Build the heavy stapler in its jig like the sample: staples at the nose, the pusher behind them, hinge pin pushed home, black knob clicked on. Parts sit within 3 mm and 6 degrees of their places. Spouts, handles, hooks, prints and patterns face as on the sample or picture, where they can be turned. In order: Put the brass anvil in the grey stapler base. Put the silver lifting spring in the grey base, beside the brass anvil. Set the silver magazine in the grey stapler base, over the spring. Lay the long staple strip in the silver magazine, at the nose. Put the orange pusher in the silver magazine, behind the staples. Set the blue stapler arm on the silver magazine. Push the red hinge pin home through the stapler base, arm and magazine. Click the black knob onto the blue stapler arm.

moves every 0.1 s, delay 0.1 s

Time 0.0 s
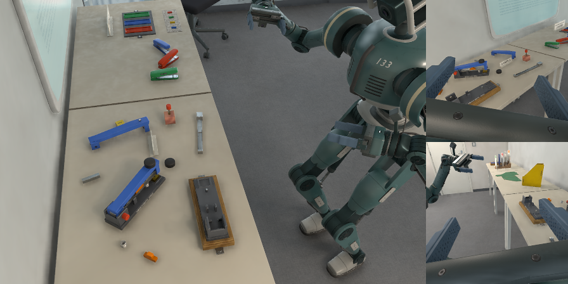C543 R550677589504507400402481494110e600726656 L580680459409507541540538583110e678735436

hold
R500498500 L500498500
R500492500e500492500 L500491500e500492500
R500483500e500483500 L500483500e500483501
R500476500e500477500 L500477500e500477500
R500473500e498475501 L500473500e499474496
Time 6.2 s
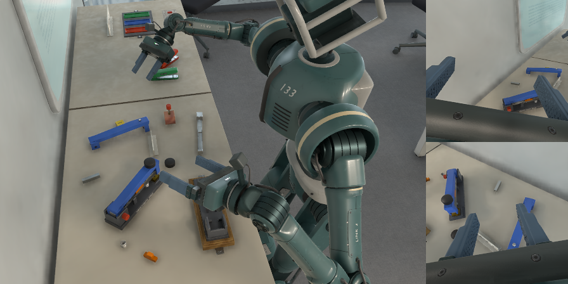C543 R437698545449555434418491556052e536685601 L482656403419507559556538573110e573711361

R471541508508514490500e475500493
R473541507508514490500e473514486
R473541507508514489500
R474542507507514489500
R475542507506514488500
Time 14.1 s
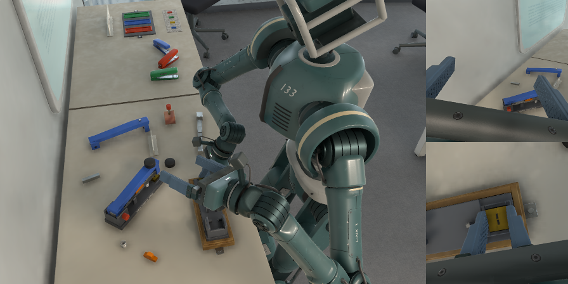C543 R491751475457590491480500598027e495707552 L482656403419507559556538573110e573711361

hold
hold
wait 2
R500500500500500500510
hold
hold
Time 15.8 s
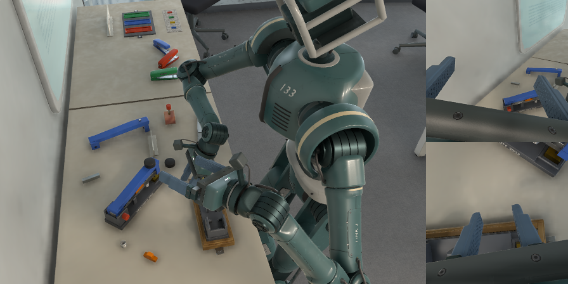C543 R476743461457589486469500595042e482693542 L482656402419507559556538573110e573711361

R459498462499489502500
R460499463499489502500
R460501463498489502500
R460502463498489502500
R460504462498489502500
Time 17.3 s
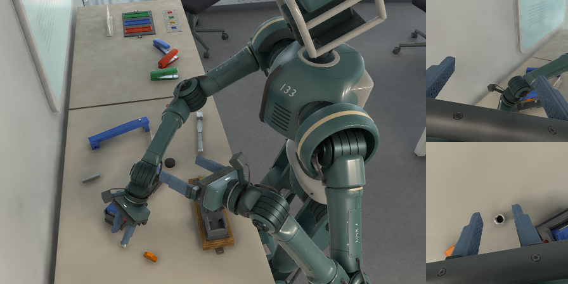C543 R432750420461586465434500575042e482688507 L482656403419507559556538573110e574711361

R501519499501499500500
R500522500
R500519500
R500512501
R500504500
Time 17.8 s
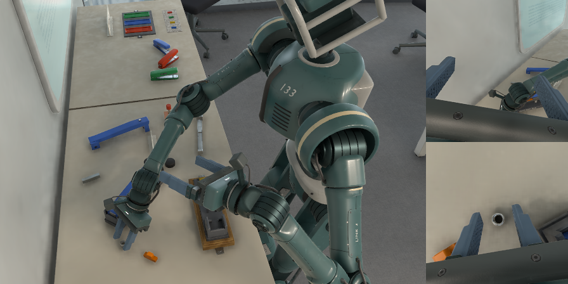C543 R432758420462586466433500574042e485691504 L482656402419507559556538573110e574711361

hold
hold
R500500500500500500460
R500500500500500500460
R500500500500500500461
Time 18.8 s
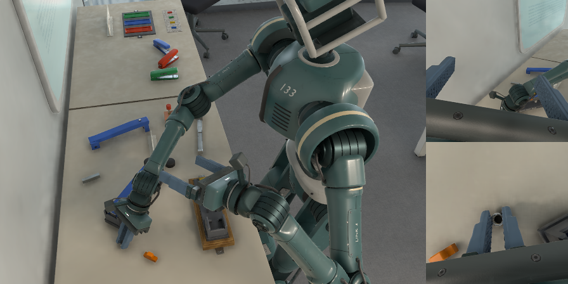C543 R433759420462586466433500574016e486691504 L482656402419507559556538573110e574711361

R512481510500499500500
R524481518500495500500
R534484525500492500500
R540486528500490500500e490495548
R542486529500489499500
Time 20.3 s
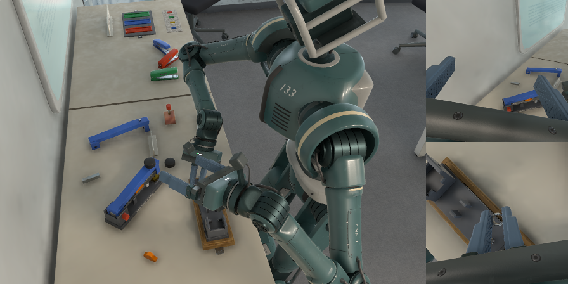C543 R486741458480585452407499538016e483685558 L482656403419507559556538573110e573711361

R517511511
R508512505
R503507502
hold
hold
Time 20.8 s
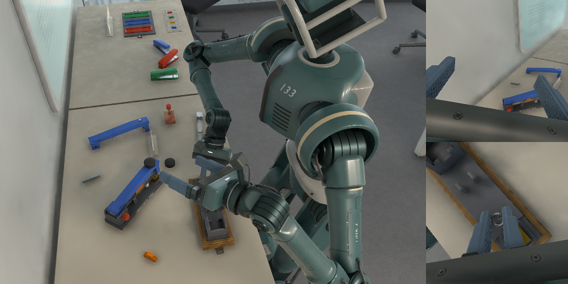C543 R495744464483585451405499532016e487688564 L482656403419507559556538573110e573711361

R499501500
R499503500501500499500
R500505500
R500506500500500500500
R500506500
R500506500
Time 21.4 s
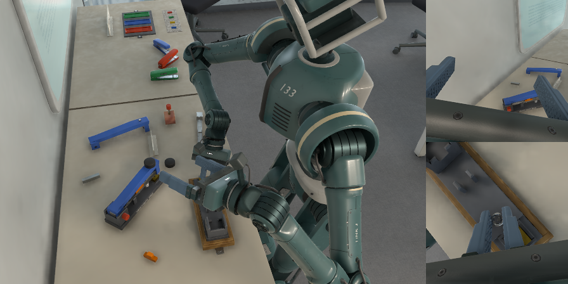C543 R494746464483586451405500532016e487688563 L482656402419507559556538573110e573711361

R500506500
R500505500e499499499
R500505500
R500505500
R500506500
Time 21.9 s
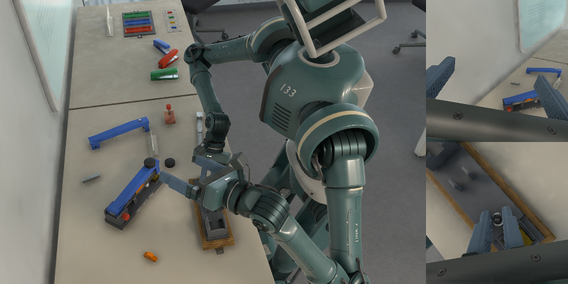C543 R494749464483586451405499532016e488689563 L482656402419507559556538573110e573711361

R500505500
R500506500
R500500500
hold
hold
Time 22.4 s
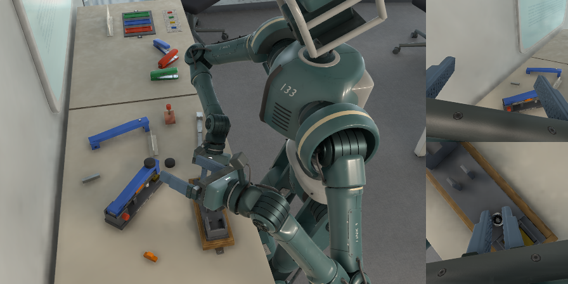C543 R494750464483586451405499532016e488690563 L482656403419507559556538573110e574711361

hold
hold
hold
R500500500500500500511
hold
hold
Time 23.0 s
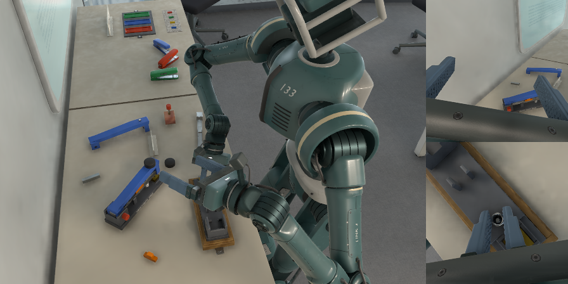C543 R494750464483586451405500532022e488690563 L482656403419507559556538573110e573711361

hold
R500498501
R498490502
R495481503500501500516
R489483510500506500500
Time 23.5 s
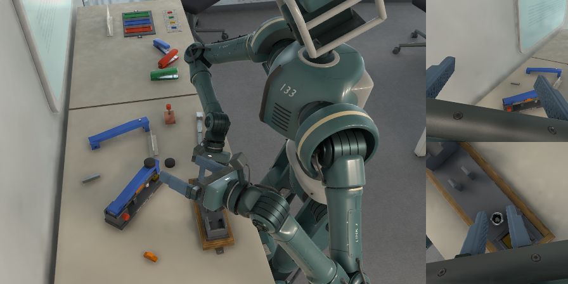C543 R494747465483586451405500532027e488689564 L482656403419507559556538573110e573711361

R485490517501512500500
R485495520501516500500
R487498520500518500500
R489499520500519499500e507499511
R491499520501519499500e506500509
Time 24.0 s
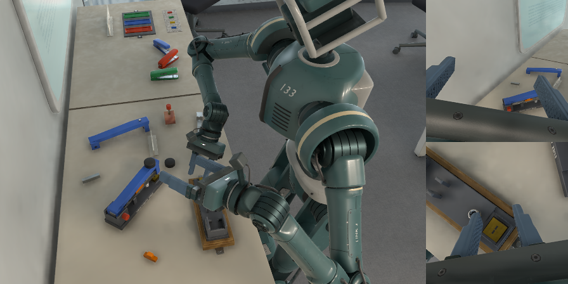C543 R487743473472586457416500554043e491687570 L482656402419507559556538573110e573711361

R492499520501519500500e507503508
R493500521501519500500e508504508
R493500522501519499500
R494500521501518499500
R494501521501518500500
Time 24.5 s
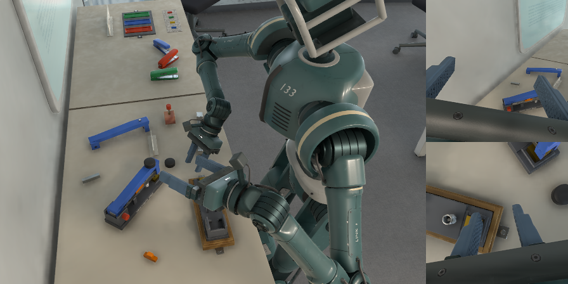C543 R483743483461587469437500578043e494687575 L482656403419507559556538573110e574711361

R494501522500519500500
R495501522500519499500
R496500522501519499500
R497501521501519499500
R496501522500519500500e504499505
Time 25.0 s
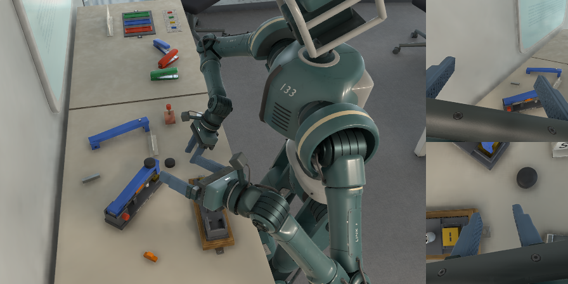C543 R480743496454588486470500595043e498689578 L482656403419507559556538573110e574711361

R497501522500519500500
R497501522501519499500
R498501522500519499500
R498501522500519499500
R499502522500518499500
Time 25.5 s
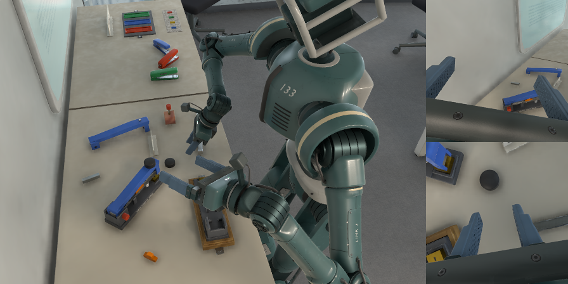C543 R479743507453588502505500600043e501689581 L482656402419507559556538573110e573711361

R498502522500518499500
R499502523500519499500
R500501522500519499500
R500501522500519500500
R500502522500519500500
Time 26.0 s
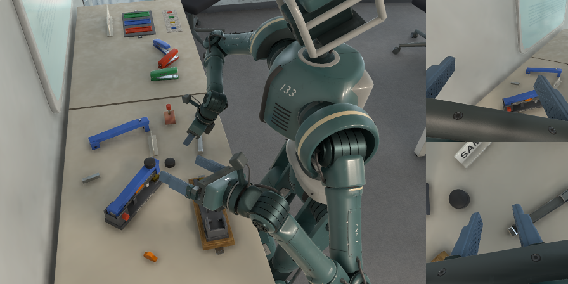C543 R478744519458589517538500592043e504689584 L482656403419507559556538573110e573711361

R501502522500518499500
R501502521500518499500
R502502521500519499500e504495506
R502502521500519499500e504494506
R502502521500519500500
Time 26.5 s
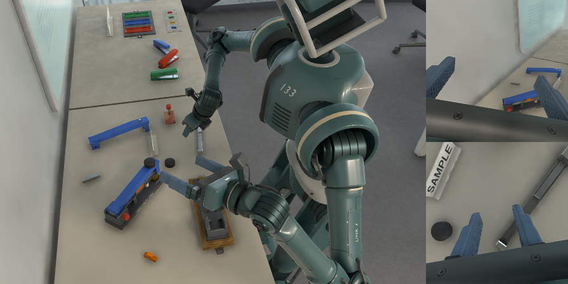C543 R479745531467589530567500574043e508687588 L482656403419507559556538573110e573711361

R503503522500519500500
R503503521499519500500
R504503521499519499500
R504503520500518499500
R505503520500518500500
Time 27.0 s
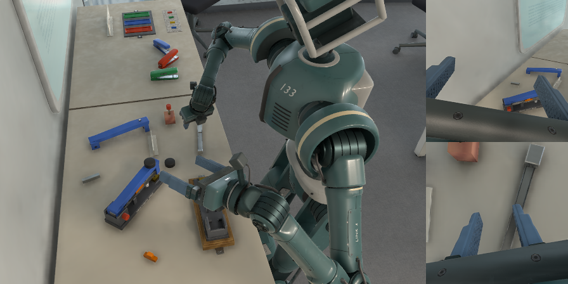C543 R480747541478590538587500549043e512685592 L482656403419507559556538573110e574711361

R506504519499519500500
R507504519499519500500
R507504518500517500500
R507503517500516500500
R508504515499512500500
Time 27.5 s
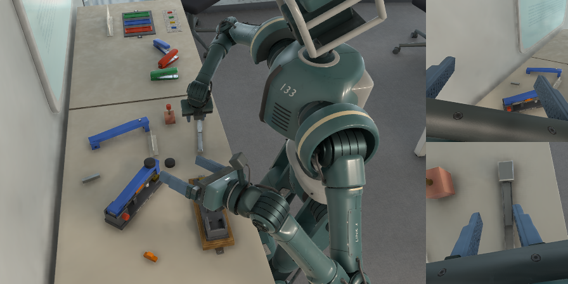C543 R484749552493590542599500516043e516681595 L482656403419507559556538573110e574711361

R508504513500508500500
R505502507
R501501502500501500500
R500500500
hold
R500501500
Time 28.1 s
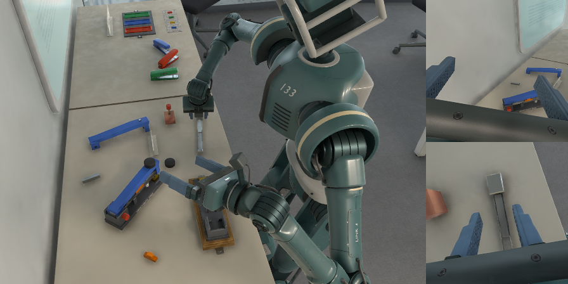C543 R486750556498591542600500505043e519679598 L482656402419507559556538573110e574711361

R502508501500501500500
R503516501
R503518501500501499500
R501517501
R500516501
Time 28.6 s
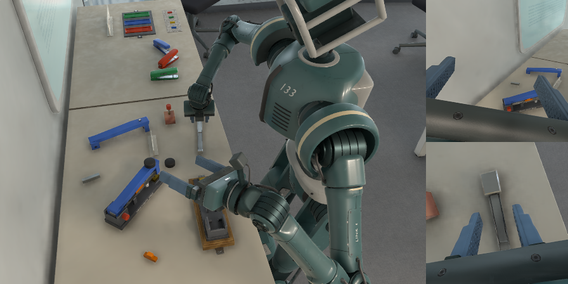C543 R487756556499591542600500504043e519681597 L482656403419507559556538573110e574711361

R500514500
R500508500
R501503500
hold
hold
R500500500500500500460
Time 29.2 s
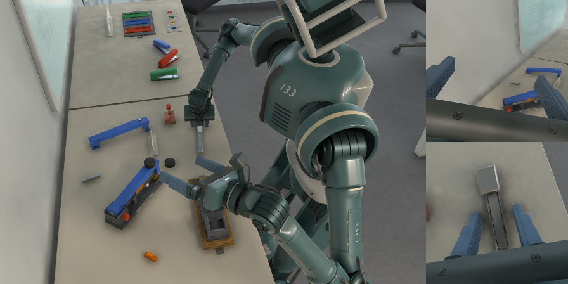C543 R487761556499591542600500504043e519683596 L482656402419507559556538573110e574711361

R500500500500500500460
R500500500500500500460
hold
hold
hold
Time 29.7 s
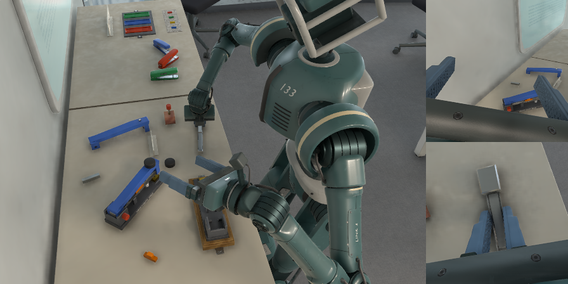C543 R487761556499591542600500504018e519683596 L482656403419507559556538573110e574711361

R499496498
R497488493
R494484486500496500500
R493486479500489500500e488503493
R492490476500483500500
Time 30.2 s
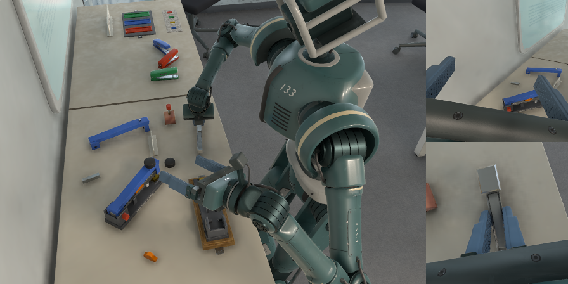C543 R486756553497591542600500508017e518684595 L482656403419507559556538573110e574711361

R493493476500482500500
R495494477500481500500
R496494478500481500500
R496494478499482500500
R497494477499482500500
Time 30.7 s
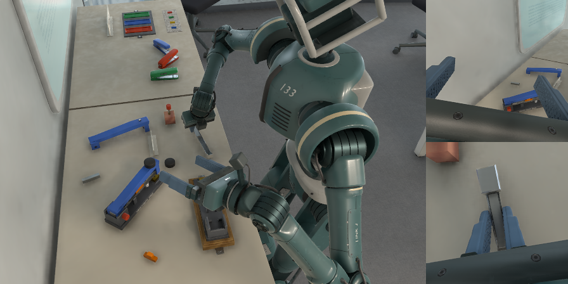C543 R483753540483591539591499541017e512687590 L482656403419507559556538573110e573711361

R498494477500481500500
R498494477500481500500
R498495477500481500500
R498495477500481500500
R498494476500481500500
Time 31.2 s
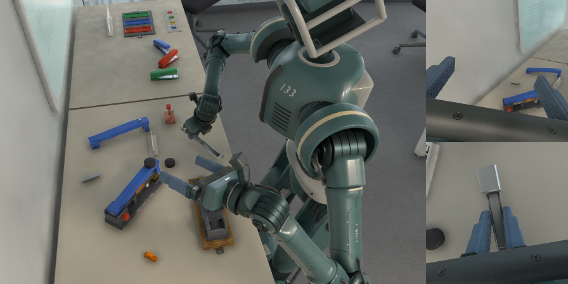C543 R482750529471591531572499569017e508690586 L482656403419507559556538573110e573711361

R499494476500481500500
R500494476500481500500
R500494477499482500500
R499494476499482500500e489499491
R500495477500481500500
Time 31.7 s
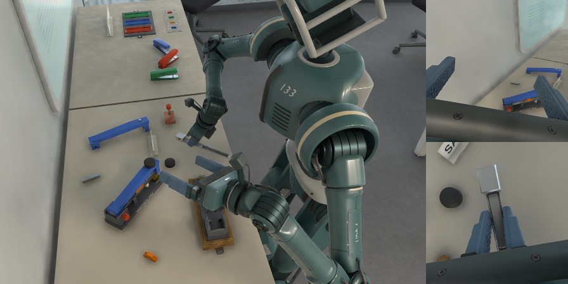C543 R481748517463591520547500588017e503692581 L482656403419507559556538573110e573711361

R500494476500481500500
R501494476500481500500
R501495476500482500500
R501495476500481500500
R501495476500481500500
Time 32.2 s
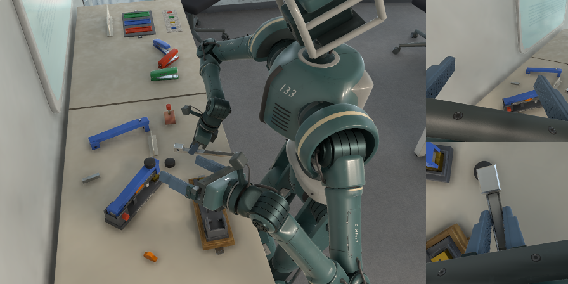C543 R481745504458591506512499599017e498692576 L482656403419507559556538573110e573711361

R502495476499481500500
R502494476499482500500
R503494476500482500500
R503495476500481500500e490495489
R503495477500481500500e490494490
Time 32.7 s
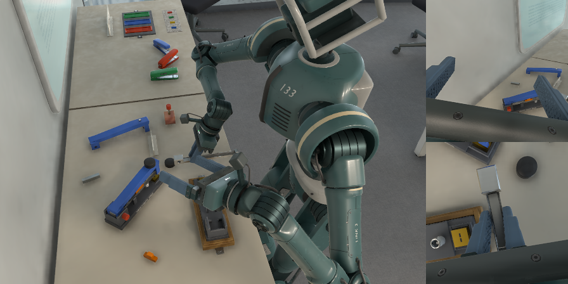C543 R482742491459591491477499597017e494692571 L482656403419507559556538573110e573711361

R503495477500481500500e490494490
R504495476500482500500
R503495476499482500500
R504495477499481500500
R504495477500481500500
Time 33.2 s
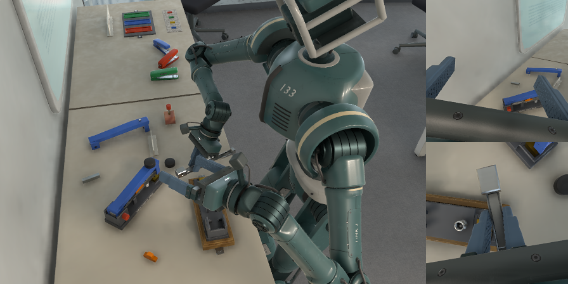C543 R484740479464591477446500584017e489690565 L482656402419507559556538573110e573711361

R505495477500481500500
R505495477500482500500
R505496477500482500500
R505496477500481500500
R506496477499481500500e491491486
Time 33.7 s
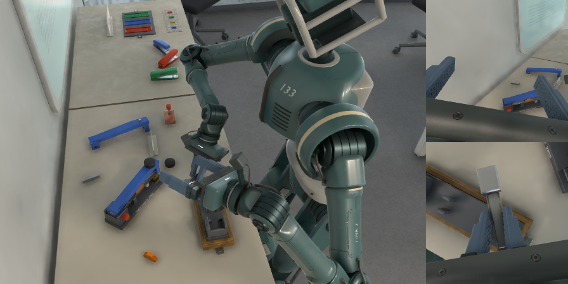C543 R487738466474591467420499560017e484687558 L482656403419507559556538573110e573711361

R506496477499481500500
R506496477500482500500
R507496478500482500500
R508496478499481500500
R508497478499481500500
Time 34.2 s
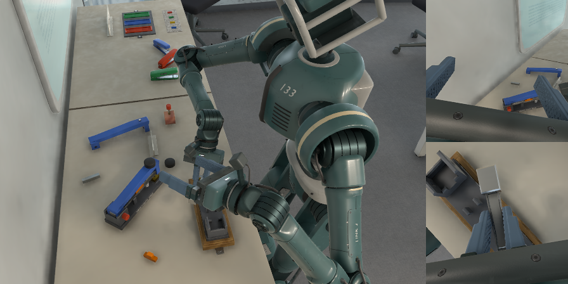C543 R490737454487591460405500530017e480684550 L482656402419507559556538573110e573711361

R508498479500481500500
R509499479500482501500
R510499479500482501500
R512502482500482500500
R513504485499483500500
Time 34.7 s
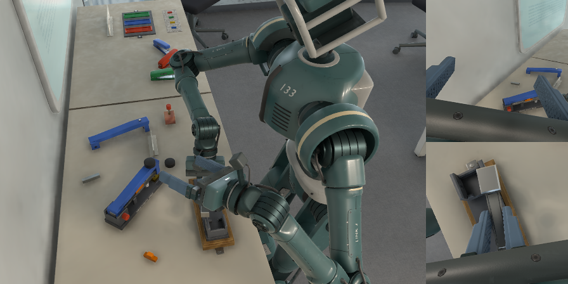C543 R495736443501591458400499496017e477682540 L482656402419507559556538573110e573711361

R513508490499487500500
R510513497500494500500
R507513500
R503506501500500500500
hold
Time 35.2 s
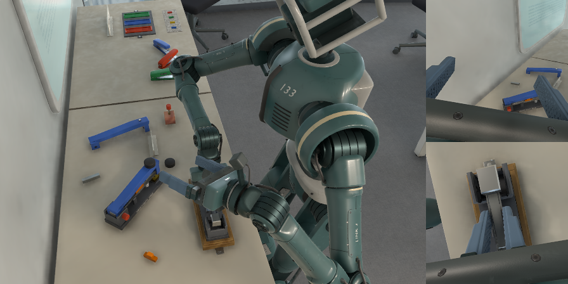C543 R500742440507590458402499481017e477684535 L482656403419507559556538573110e573711361

hold
R499501500501499500500
R499503501
R500504501e499498499
R500505501
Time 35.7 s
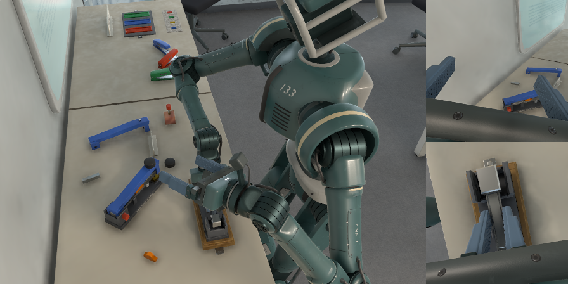C543 R500743440508591459402499480017e478684535 L482656402419507559556538573110e573711361

R500504500500499500500
R500505500
R500505500
R500505501
R500504501
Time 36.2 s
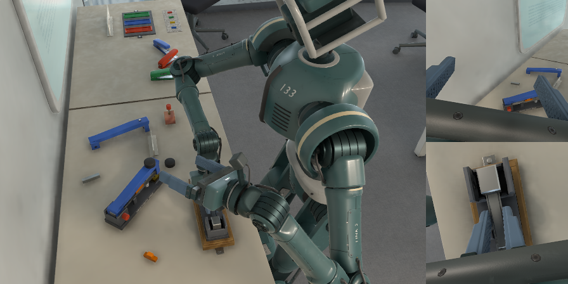C543 R500746440508591459402499479017e478685535 L482656402419507559556538573110e573711361

R500505500
R499506500
R500505500
R500499500
hold
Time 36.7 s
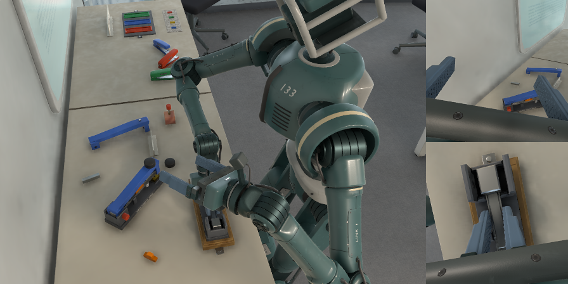C543 R500747440508591459402499479017e478686535 L482656403419507559556538573110e573711361

hold
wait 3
R499500500500500500510
hold
R500500501
hold
